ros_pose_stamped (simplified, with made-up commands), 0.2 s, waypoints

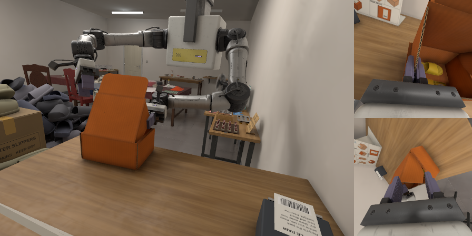R 633 -181 225, 38 47 -80, -31 -75 -58, 52. L 573 51 129, 93 23 -28, 24 -97 3, 2. Base. Camera 1099 397 351, -88 -38 -30, -42 90 8
right_pose: {position: {x: 0.6333, y: -0.1813, z: 0.2255}, orientation: {x: -0.925, y: 0.210, z: -0.139, w: 0.285}}
right_gripper: {position: 0.0524}
left_pose: {position: {x: 0.5730, y: 0.0512, z: 0.1288}, orientation: {x: -0.793, y: -0.106, z: -0.597, w: 0.063}}
left_gripper: {position: 0.0024}
base: {forward: 0.0000, left: 0.0000, turn_left: 0.000}

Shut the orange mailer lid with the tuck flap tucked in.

right_pose: {position: {x: 0.6459, y: -0.1707, z: 0.2559}, orientation: {x: -0.895, y: 0.377, z: -0.111, w: 0.210}}
right_gripper: {position: 0.0559}
left_pose: {position: {x: 0.5728, y: 0.0511, z: 0.1287}, orientation: {x: -0.792, y: -0.107, z: -0.597, w: 0.061}}
left_gripper: {position: 0.0000}
